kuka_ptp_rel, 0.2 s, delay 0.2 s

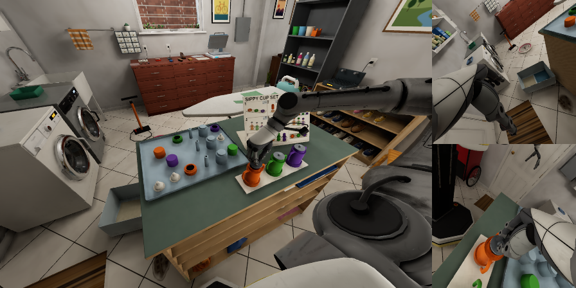R joints 57 105 -64 129 133 -54 -65, 416 -372 144, -1 0 -100, 4 100 0, 3, tips 16 38 134, 27 56 136, 6 56 135, -11 47 60. L joints -14 72 42 134 78 -90 28, 425 524 251, 0 0 -100, -100 0 0, 104, tips 9 10 133, 25 -112 135, 6 -113 135, -11 -113 131. Torso joints 728. Base. Head -27 40. Camera 129 -38 577, 68 -35 -64, -45 -89 0

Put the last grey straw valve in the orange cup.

R: PTP_REL {A1 -0.06, A2 -0.17, A3 -0.01, A4 0.04, A5 -0.21, A6 0.15, A7 0.16}
R: GRIP(0.0)
L: PTP_REL {A1 -0.04, A2 -0.05, A3 0.11, A4 0.04, A5 0.03, A6 -0.04, A7 -0.02}
